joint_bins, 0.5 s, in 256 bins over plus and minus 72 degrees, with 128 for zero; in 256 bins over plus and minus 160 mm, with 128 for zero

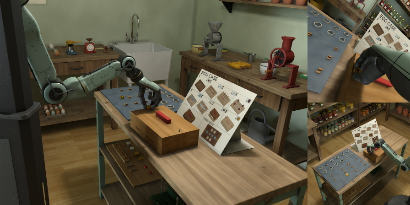R joints 58 10 102 -5 -75 9, 383 -475 109, 0 0 -100, 40 -92 0, 17, tips 20 38 148, 32 74 150, 8 74 149, -14 52 67. Torso joints 785. Base. Camera -1001 -585 674, 93 6 -37, 8 -100 4

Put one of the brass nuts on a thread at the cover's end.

112 136 117 87 105 201 5 128 128 128 128 128 128 128 128 128 128 128 128 128 128 128 128
